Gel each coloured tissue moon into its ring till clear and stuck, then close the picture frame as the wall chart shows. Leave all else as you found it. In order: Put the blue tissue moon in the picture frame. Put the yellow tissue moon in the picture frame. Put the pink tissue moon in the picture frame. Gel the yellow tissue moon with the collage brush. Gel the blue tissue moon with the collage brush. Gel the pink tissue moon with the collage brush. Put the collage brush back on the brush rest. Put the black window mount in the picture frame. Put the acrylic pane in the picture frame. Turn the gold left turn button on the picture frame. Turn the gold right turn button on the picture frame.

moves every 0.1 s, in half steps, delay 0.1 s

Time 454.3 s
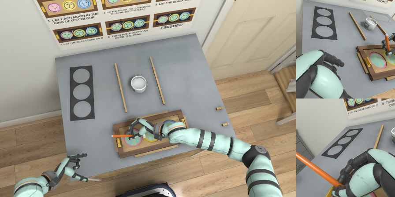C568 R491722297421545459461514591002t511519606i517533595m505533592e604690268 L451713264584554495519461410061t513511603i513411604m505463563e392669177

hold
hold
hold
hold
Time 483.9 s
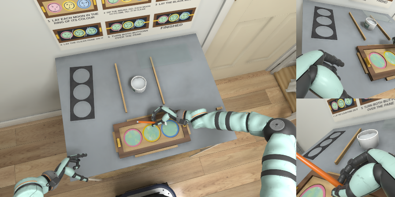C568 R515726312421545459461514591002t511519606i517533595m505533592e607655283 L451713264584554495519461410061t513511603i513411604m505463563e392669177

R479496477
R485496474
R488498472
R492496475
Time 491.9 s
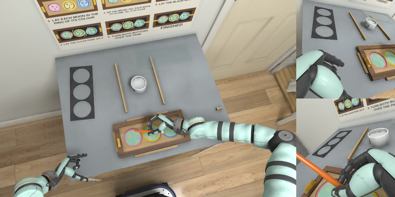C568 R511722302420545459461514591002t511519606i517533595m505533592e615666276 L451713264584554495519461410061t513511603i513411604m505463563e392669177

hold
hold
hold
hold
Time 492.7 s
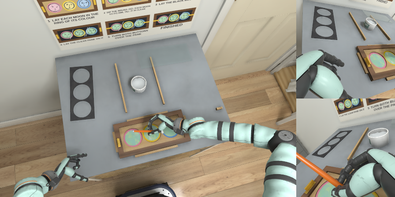C568 R511722302420545459461514591002t511519606i517533595m505533592e615666276 L451713264584554495519461410061t513511603i513411604m505463563e392669177

R515502539e452420548
R513508536e459446534
R509514522e474486515
R510510511
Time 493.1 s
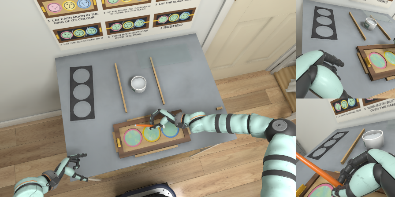C568 R513725309420544459461514591002t511519606i517533595m505533592e608655283 L451714264584554495519461410061t513511603i513411604m505463563e391669177

R514504506
R519500506
R520498508
R521498505
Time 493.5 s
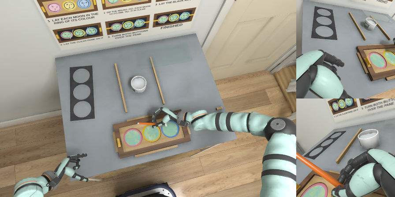C568 R517726311420545459461514591002t511519606i517533595m505533592e607654283 L451713264584554495519461410061t513511603i513411604m505463563e391669177

R521498503
R522498500
R521494498
R516486496
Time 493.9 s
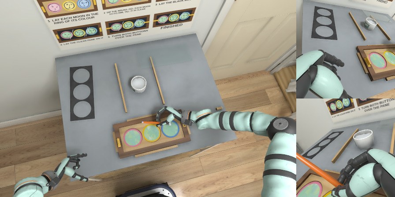C568 R521725312420545459461514591002t511519606i517533595m505533592e609652283 L451713264584554495519461410061t513511603i513411604m505463563e391669177

R510476497
R521462505
R537452511
R555446517
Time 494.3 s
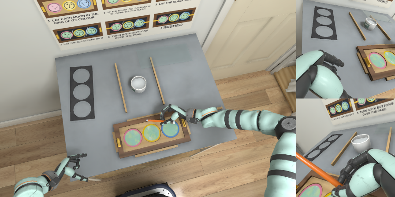C568 R526718313420545459461514591002t511519606i517533595m505533592e613645281 L451713264584554495519461410061t513511603i513411604m505463563e391669177

R566444521
R561452519
R545464514
R523480506
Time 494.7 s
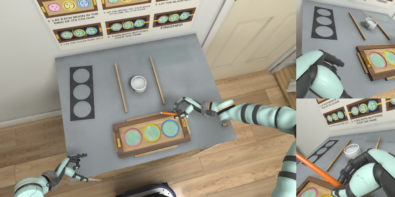C568 R538709317420545460461514591002t511519606i517533595m505533592e617635279 L451713264584554495519461410061t513511603i513411604m505463563e391669177

hold
hold
hold
hold
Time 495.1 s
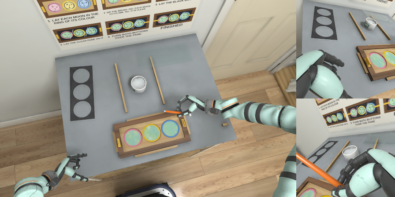C568 R540708318420545459461514591002t511519606i517533595m505533592e618633278 L451713264584554495519461410061t513511603i513411604m505463563e391669177

hold
hold
hold
hold
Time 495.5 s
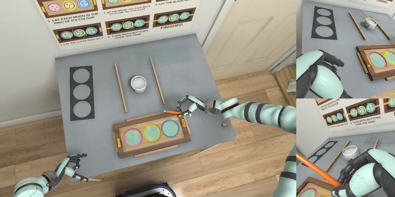C568 R540708318420545459461514591002t511519606i517533595m505533592e618633278 L451713264584554495519461410061t513511603i513411604m505463563e391669177

hold
hold
hold
hold
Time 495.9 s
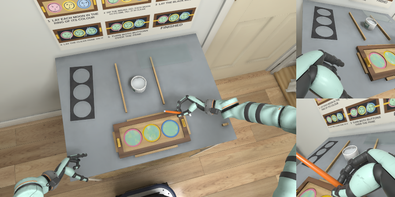C568 R540708318420545459461514591002t511519606i517533595m505533592e618633278 L451713264584554495519461410061t513511603i513411604m505463563e391669177

hold
hold
hold
hold
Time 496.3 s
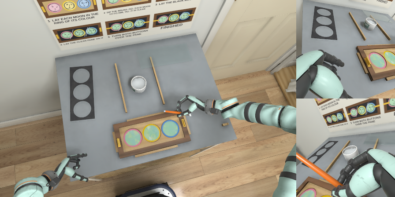C568 R540708318420545459461514591002t511519606i517533595m505533592e618633278 L451713264584554495519461410061t513511603i513411604m505463563e391669177

hold
hold
hold
hold
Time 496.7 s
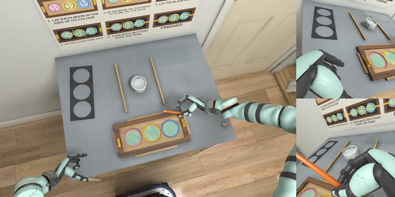C568 R540708318420545459461514591002t511519606i517533595m505533592e618633278 L451713264584554495519461410061t513511603i513411604m505463563e391669177

hold
hold
hold
hold
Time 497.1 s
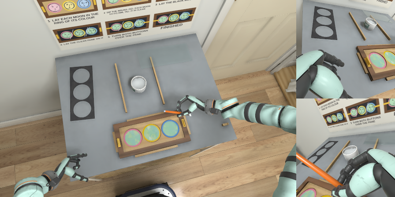C568 R540708318420545459461514591002t511519606i517533595m505533592e618633278 L451713264584554495519461410061t513511603i513411604m505463563e391669177

hold
hold
hold
hold
